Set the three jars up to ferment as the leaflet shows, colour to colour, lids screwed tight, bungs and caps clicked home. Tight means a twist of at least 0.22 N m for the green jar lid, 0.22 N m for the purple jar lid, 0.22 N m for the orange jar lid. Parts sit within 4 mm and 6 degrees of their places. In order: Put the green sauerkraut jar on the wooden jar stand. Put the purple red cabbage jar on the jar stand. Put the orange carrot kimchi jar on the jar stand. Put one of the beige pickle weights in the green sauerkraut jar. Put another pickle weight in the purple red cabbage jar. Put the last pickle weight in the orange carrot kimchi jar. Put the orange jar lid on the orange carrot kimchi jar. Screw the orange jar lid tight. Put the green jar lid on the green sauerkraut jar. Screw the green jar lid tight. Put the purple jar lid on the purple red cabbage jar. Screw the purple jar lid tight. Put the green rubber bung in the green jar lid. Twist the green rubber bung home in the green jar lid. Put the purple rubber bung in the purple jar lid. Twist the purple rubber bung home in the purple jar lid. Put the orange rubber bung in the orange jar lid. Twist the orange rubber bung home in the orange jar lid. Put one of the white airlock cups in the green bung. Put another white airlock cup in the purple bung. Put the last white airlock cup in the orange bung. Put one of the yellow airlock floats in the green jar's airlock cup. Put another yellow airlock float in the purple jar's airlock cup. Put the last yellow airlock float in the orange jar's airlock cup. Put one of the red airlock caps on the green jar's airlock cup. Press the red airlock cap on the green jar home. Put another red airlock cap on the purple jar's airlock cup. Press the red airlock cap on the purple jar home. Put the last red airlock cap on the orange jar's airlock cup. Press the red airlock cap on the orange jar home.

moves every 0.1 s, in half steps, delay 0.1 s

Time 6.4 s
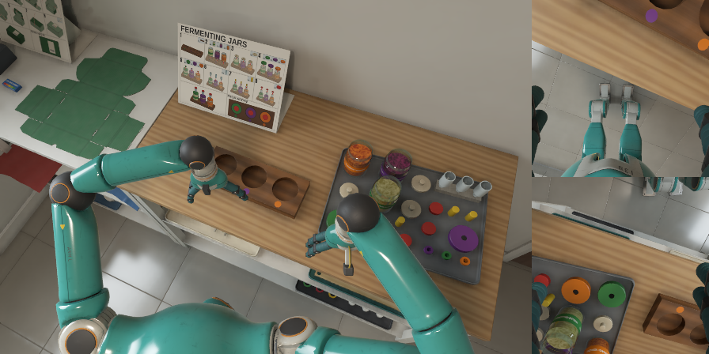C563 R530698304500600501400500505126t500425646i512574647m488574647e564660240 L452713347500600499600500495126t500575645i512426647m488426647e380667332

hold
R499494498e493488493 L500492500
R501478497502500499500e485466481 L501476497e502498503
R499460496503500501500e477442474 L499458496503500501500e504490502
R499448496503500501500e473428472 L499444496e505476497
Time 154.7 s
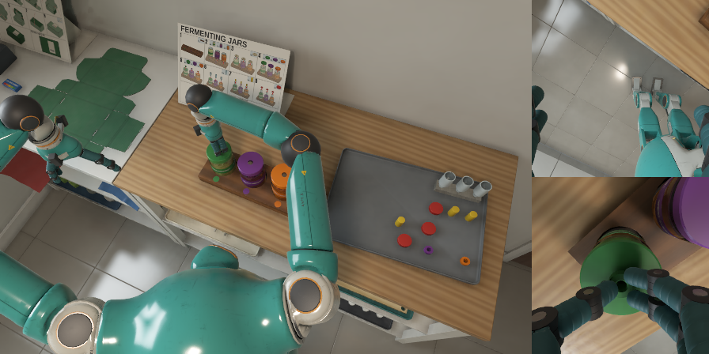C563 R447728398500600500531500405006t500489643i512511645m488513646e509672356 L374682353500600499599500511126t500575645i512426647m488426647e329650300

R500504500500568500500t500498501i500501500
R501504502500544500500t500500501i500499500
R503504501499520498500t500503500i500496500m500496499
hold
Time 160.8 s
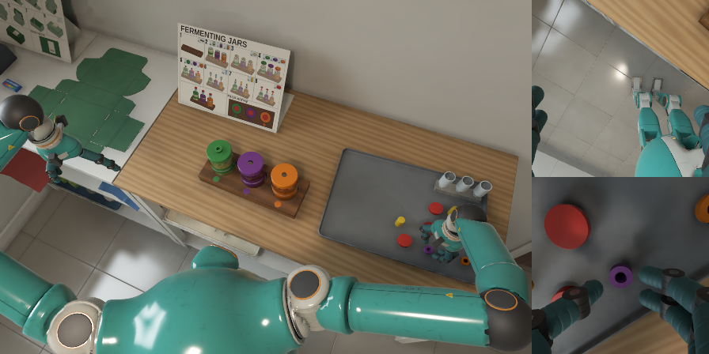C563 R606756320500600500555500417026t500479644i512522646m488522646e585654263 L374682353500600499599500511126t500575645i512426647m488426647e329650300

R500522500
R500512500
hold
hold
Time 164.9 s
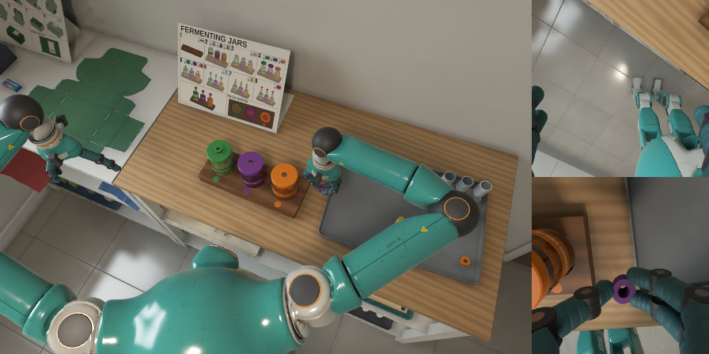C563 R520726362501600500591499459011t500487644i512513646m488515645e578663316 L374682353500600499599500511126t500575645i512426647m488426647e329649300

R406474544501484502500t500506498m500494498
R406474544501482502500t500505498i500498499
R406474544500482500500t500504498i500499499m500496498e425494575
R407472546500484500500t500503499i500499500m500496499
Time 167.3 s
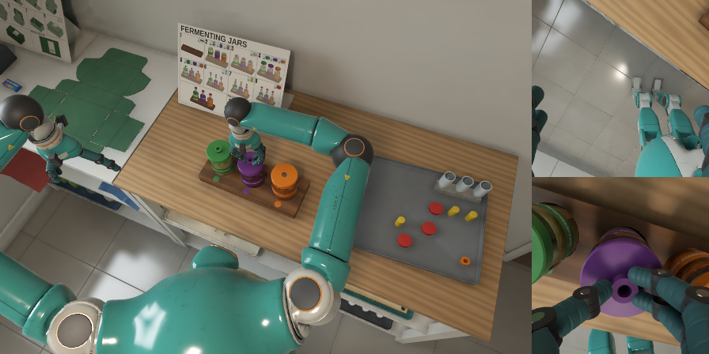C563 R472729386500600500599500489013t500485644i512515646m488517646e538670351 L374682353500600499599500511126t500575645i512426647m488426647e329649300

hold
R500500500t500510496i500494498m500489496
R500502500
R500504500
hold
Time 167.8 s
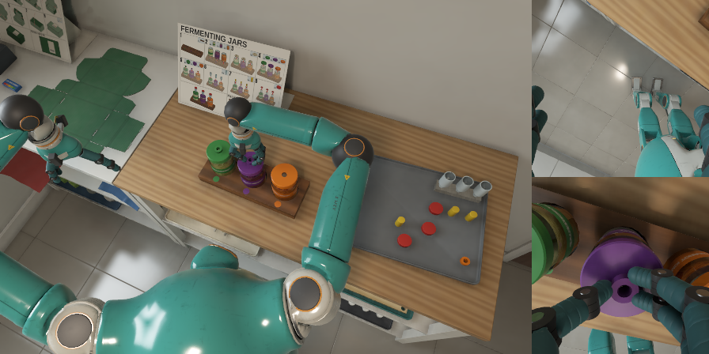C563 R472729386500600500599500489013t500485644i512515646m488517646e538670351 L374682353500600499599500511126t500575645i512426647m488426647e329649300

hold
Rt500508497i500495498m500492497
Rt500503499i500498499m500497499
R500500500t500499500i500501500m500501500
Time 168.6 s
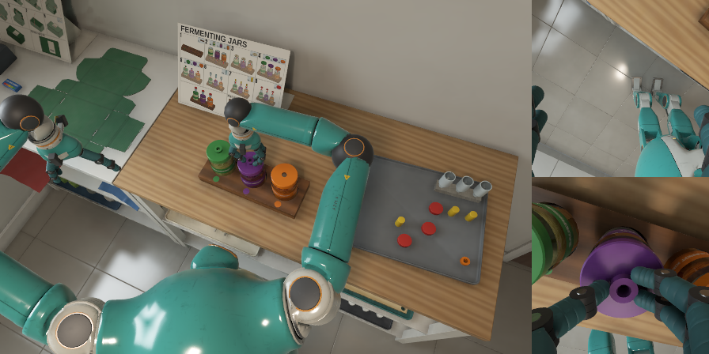C563 R472729386500600500599500490020t500482645i512518646m488520646e538670351 L374682353500600499599500511126t500575645i512426647m488426647e329649300

Rt500498500i500502500m500501500
Rt500498500
R500498500t500497501i500502501
hold
R502496499
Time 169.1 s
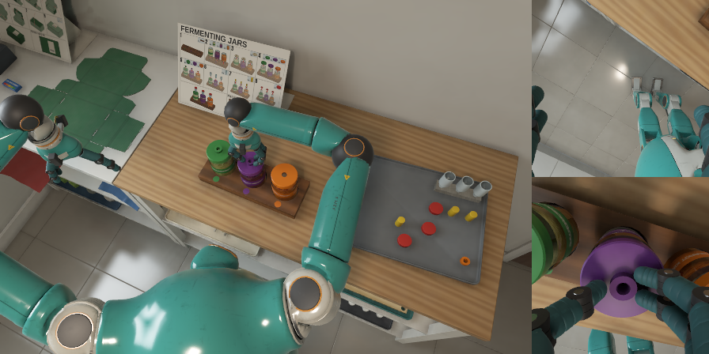C563 R472729386500600500599500490025t500479645i512521646m488521646e538670351 L374682353500600499599500511126t500575645i512426647m488426647e329649300

R505496497
hold
hold
hold
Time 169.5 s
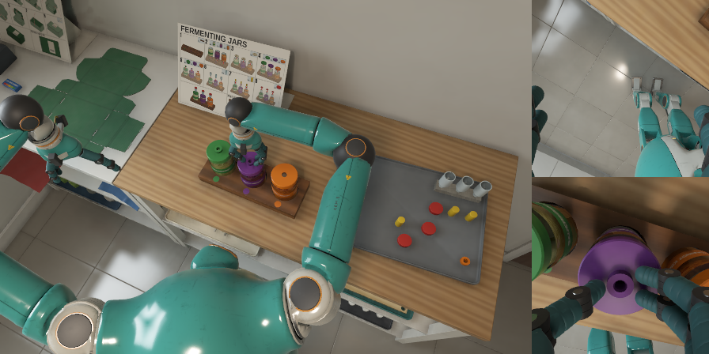C563 R473728385500600500599500490026t500478646i512521647m488521646e538670351 L374682353500600499599500511126t500575645i512426647m488426647e329649300

Rt500506500i500495500m500496501
hold
Ri500495500m500496500
Rt500503498i500498499m500498499
R500502500499512498500t500505498i500498499m500497499
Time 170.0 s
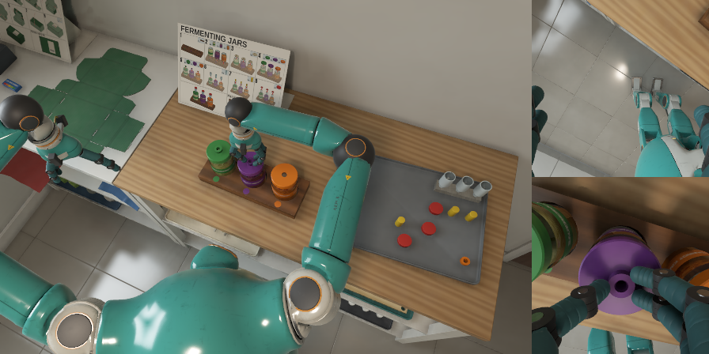C563 R472728385500600500599500490017t500483646i512516647m488517646e538670351 L374682352500600499599500511126t500575645i512426647m488426647e329649300

R502504499499534498500t500502499i500499500m500498500
R502502499500558500500m500499500
R503502501502578499500t500505498i500497499m500497499
R503504501502588499500t500506498i500497499
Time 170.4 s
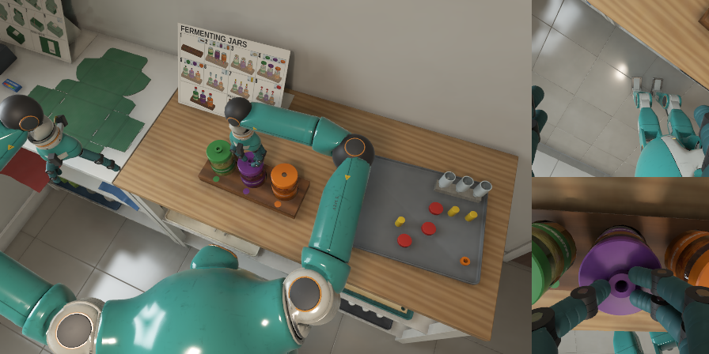C563 R472728385500600500588500452015t500483645i512515646m488515646e538669351 L374682353500600499599500511126t500575645i512426647m488426647e329649300

R502504499500592500500
R502502499500592500500i500499500
R503504501499592498500
R502504499499588498500
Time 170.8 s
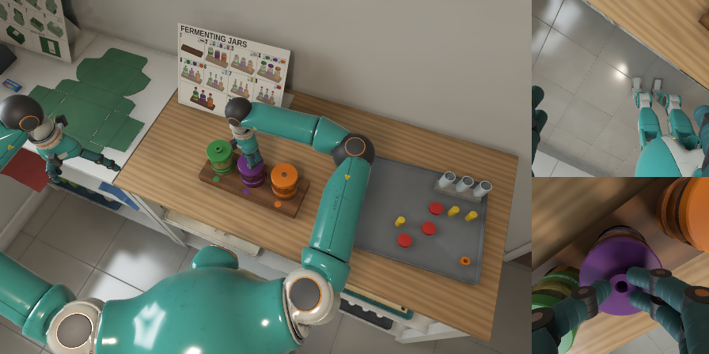C563 R473728386500600500539500408013t500484645i512513645m488516646e538668350 L374682353500600499599500511126t500575645i512426647m488426647e329649300

R501504497500574500500m500496499
R502504499500556500500m500495499
R502504499500530500500
hold
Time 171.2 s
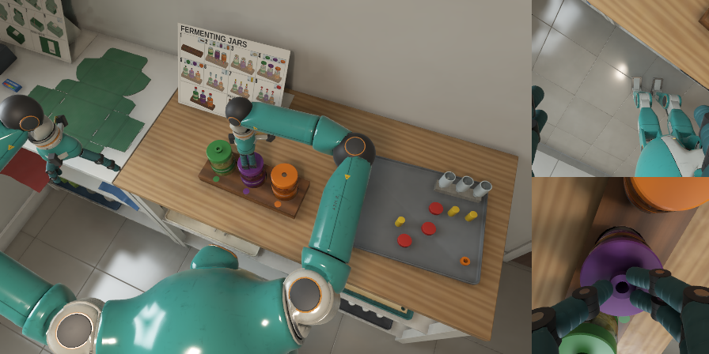C563 R473728386500600500499500400012t500485645i512513645m488516646e538667350 L374682353500600499599500511126t500575645i512426647m488426647e329649300

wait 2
R502500499t500503499m500497499
Rt500501500m500499500
Rt500499500i500501500m500501500
Rt500497500i500502500m500502500
Rt500496500i500504500m500504500
R500502500t500496500i500504500m500504500
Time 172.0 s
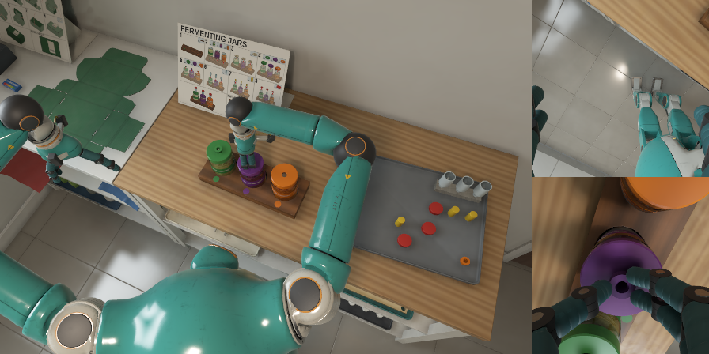C563 R473728385500600500498500400015t500483645i512514646m488517646e538667350 L374682352500600499599500511126t500575645i512426647m488426647e329649300

hold
Ri500503500
R500496500t500495500i500506500m500504500
R500480500500502500500t500494501i500507501m500505500
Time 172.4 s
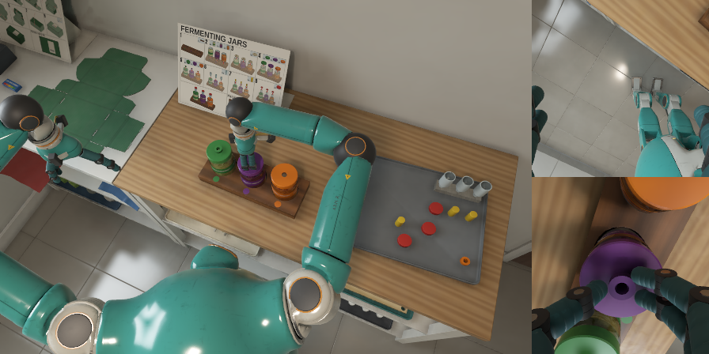C563 R473728385500600500499500400024t500479645i512519646m488521646e538667350 L374682352500600499599500511126t500575645i512426647m488426647e329649300

R505464497500504500500i500506501
R533462485499510498500i500504501m500503500
R563468470499514498500t500498500
R585486460500518500500
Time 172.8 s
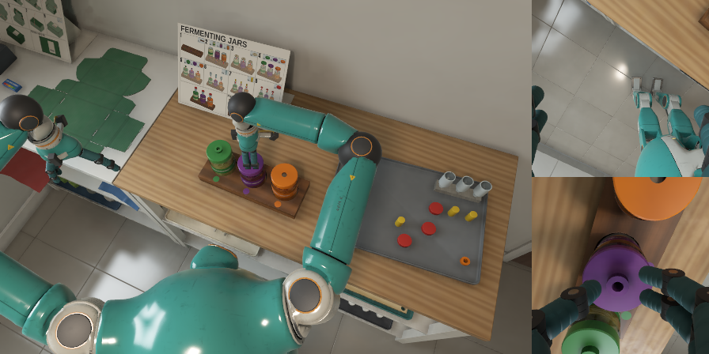C563 R480721382501600500492500400034t500474646i512525647m488525646e545663347 L374682353500600499599500511126t500575645i512426647m488426647e329649300

R594502456500520500500
R598512454500520500500
R599512456500518500500
R596510455498518501500
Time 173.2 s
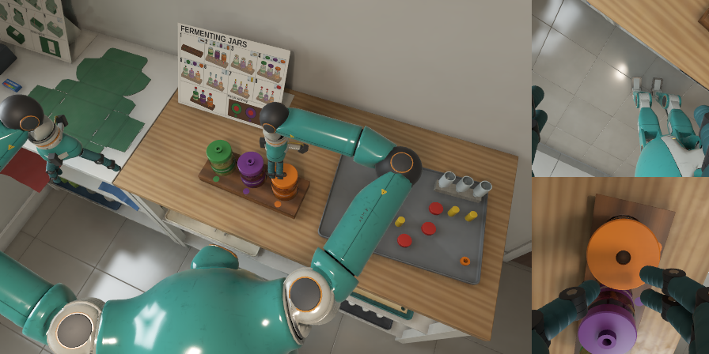C563 R500722373500600501478501402035t500473645i512525647m488525646e564663334 L374682353500600499599500511126t500575645i512426647m488426647e329649300

R596510455497518499500
R596512455497518499500
R596512455500520500500
R596510455500520500500
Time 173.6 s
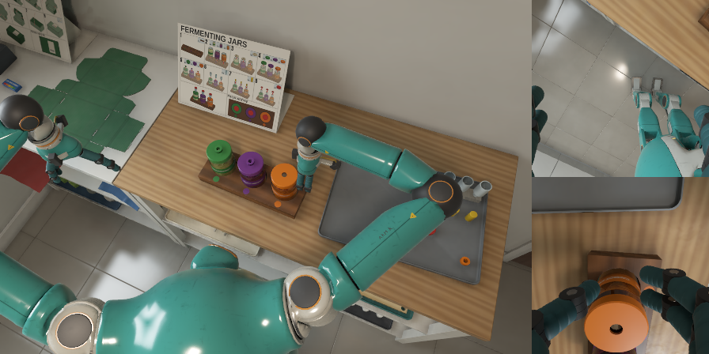C563 R521724363500600500464500407035t500473645i512525647m488525646e578662315 L374682353500600499599500511126t500575645i512426647m488426647e329649300

R598510454497518499500
R597512457498518501500
R597512457500518500500
R596510455500518500500
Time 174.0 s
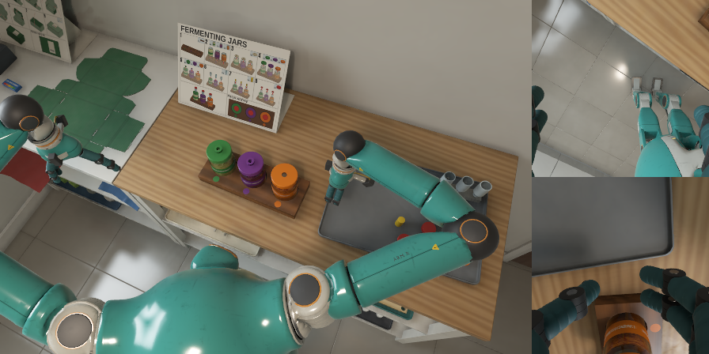C563 R542727353500600500452500412035t500473645i512525647m488525646e586660293 L374682353500600499599500511126t500575645i512426647m488426647e329649300

R594510456499520498500
R597512457499520498500e507492411
R597512457500518500500
R597510457500518500500
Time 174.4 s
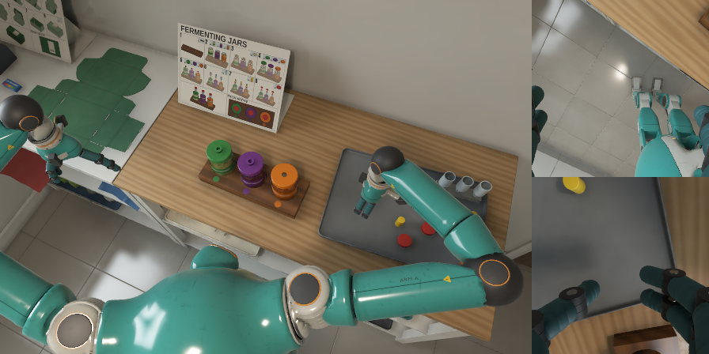C563 R563729343500600500440500420035t500473645i512525647m488525646e587657274 L374682353500600499599500511126t500575645i512426647m488426647e329650300

R596510455500520500500
R594510456500518500500
R596512455499518498500e490496450
R599512456499518498500e491500458
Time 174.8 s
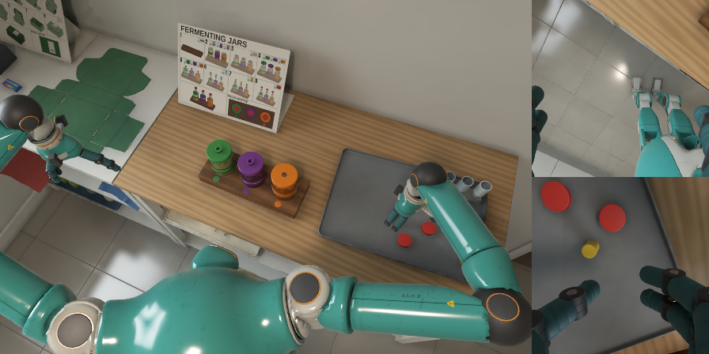C563 R583731333500600500429500429035t500473645i512525647m488525646e585655261 L374682352500600499599500511126t500575645i512426647m488426647e329650300

R597510457500520500500e493500466
R597510457500520500500e493498472
R597512457499518498500e494500483
R597512457499518498500e497502488
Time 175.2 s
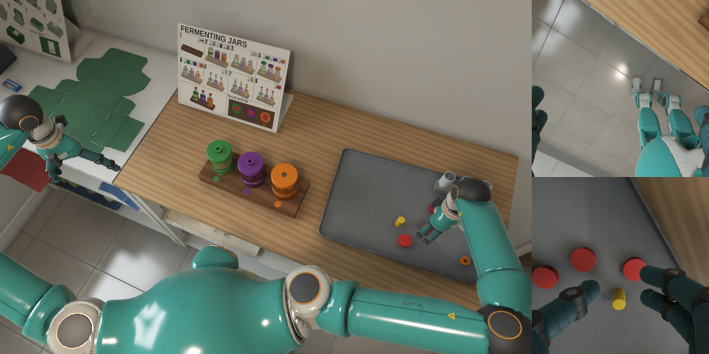C563 R604734323500600500420500440035t500473645i512525647m488525646e584655255 L374682352500600499599500511126t500575645i512426647m488426647e329650300

R595512457500518500500e499504494
R595518457502520499500e503506501
R589530458499518498500e506508513
R567544468499516498500e509510518
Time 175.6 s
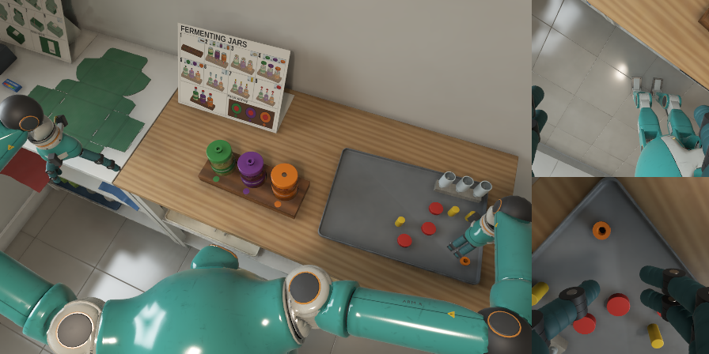C563 R624738314500600500413499451035t500473645i512525647m488525646e584657256 L374682352500600499599500511126t500575645i512426647m488426647e329650300

R544556481499514498500e510512522
R523552492499512498500
R507538497501508497500
R501520497
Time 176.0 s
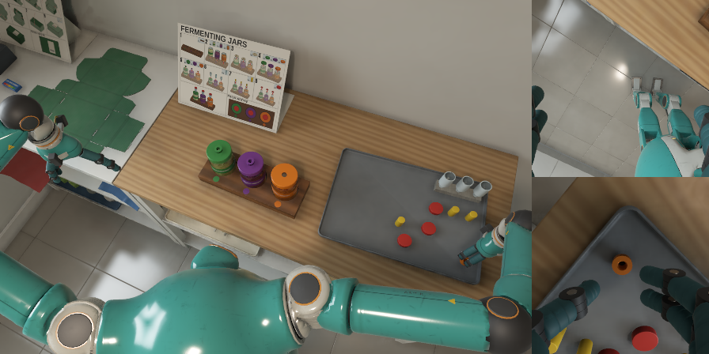C563 R631748311500600500409500459035t500473645i512525647m488525646e586659260 L374682353500600499599500511126t500575645i512426647m488426647e329649300

hold
hold
hold
R500516500
R500530500t500506499i500496499m500496499
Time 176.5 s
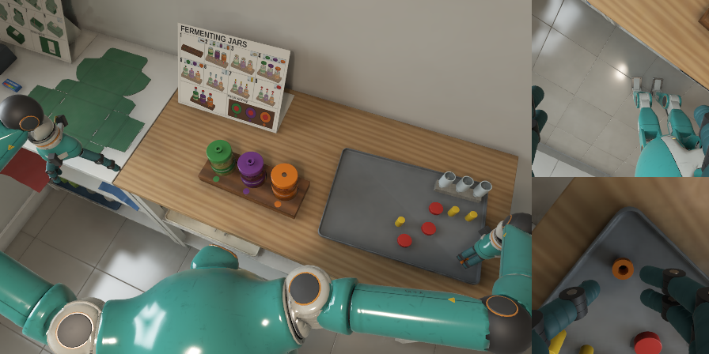C563 R631749311501600500409501459035t500473645i512525647m488525646e586659261 L374682353500600499599500511126t500575645i512426647m488426647e329649300

R498540501t500502500i500499500m500498500
R500540500t500508498i500494499m500494499
R500534500t500499500i500501500m500500501
R500524500i500501500
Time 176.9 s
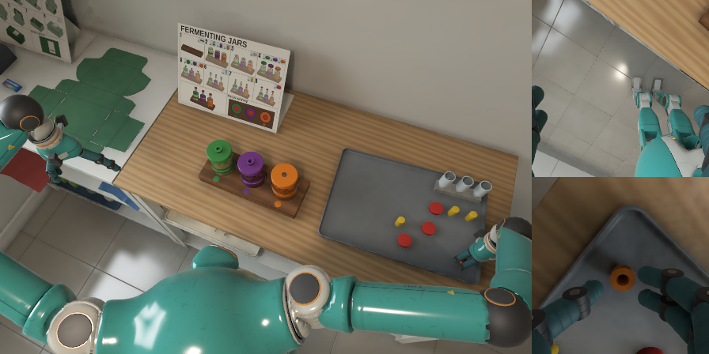C563 R630758311501600500409500459027t500478645i512522646m488522646e587660265 L374682353500600499599500511126t500575645i512426647m488426647e329649300

R500512500
R500504500t500498501m500501500
hold
Rt500502501i500498501m500498500
Rt500507498i500495499m500494498
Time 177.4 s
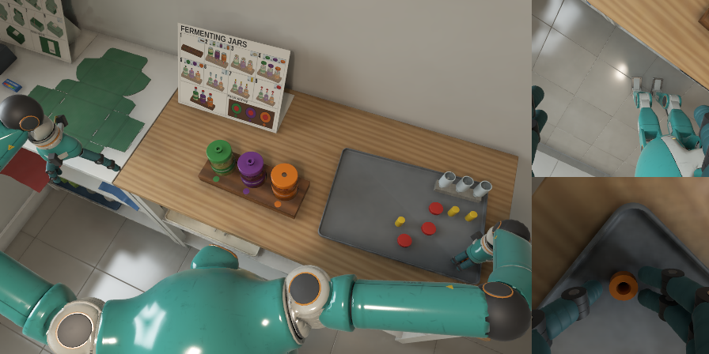C563 R630760311501600500409501459031t500475646i512523646m488523647e588661266 L374682352500600499599500511126t500575645i512426647m488426647e329649300

Rt500502500i500498500m500498500
Ri500499500
Rt500501501i500498501m500499501
Rt500507498i500495499m500495499
Rt500502500i500497500m500498500
Rt500509497i500493498m500493498
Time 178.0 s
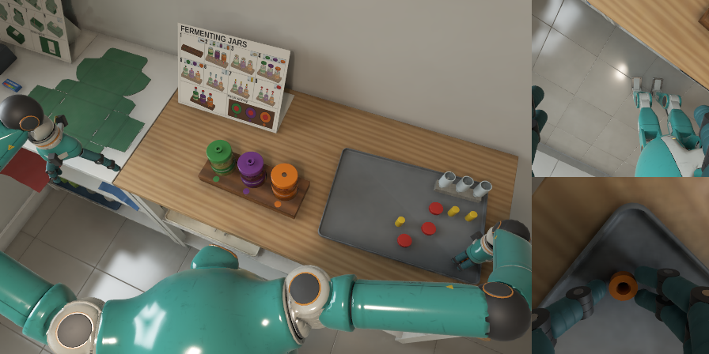C563 R630760311501600500409501459020t500482645i512518646m488518646e588661266 L374682353500600499599500511126t500575645i512426647m488426647e329649300

Rt500499500i500500501m500501500
Rt500512496i500491497m500491497
Rt500522489i500482492m500482493
Rt500529484i500476489m500477490
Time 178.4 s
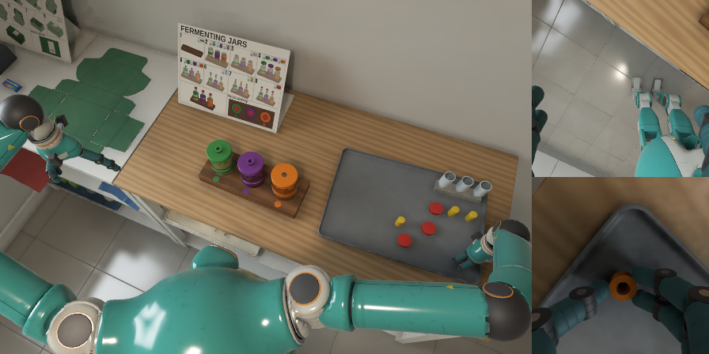C563 R630760311501600500409501459016t500484644i512517646m488516646e588661266 L374682353500600499599500511126t500575645i512426647m488426647e329649300

Rt500524487i500478490m500481492
Rt500521489i500480491m500483493
Rt500516493i500482493m500487495
Rt500513495i500485494m500489496
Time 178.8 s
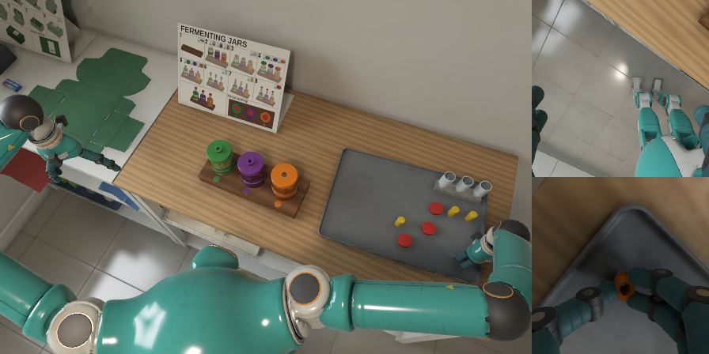C563 R630760311501600500409501459006t500489642i512514645m488512644e588661266 L374682353500600499599500511126t500575645i512426647m488426647e329649300

Rt500511496i500487495m500491497
R500496500t500509497i500491497m500494498
R500480500501496502500t500507497i500493497m500496498
R495462503499490503500t500505498i500495498m500498499e495498476
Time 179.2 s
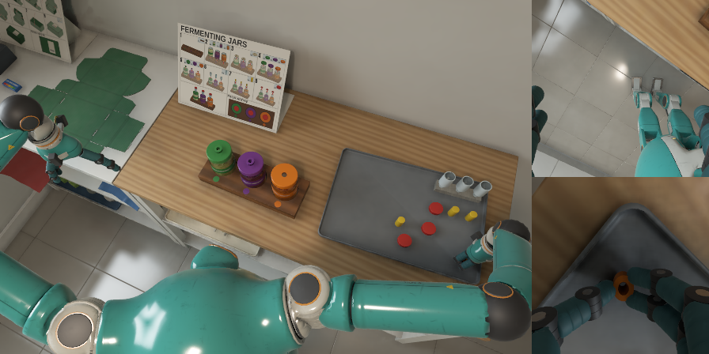C563 R630759311501600500409501459009t500487644i512514645m488512645e587660265 L374682353500600499599500511126t500575645i512426647m488426647e329650300

R469450514501474502500t500503499i500496499m500499500
R440448528501458502500t500501499i500497499m500500501
R418458537500450500500i500496499
R407470542500448500500i500496499
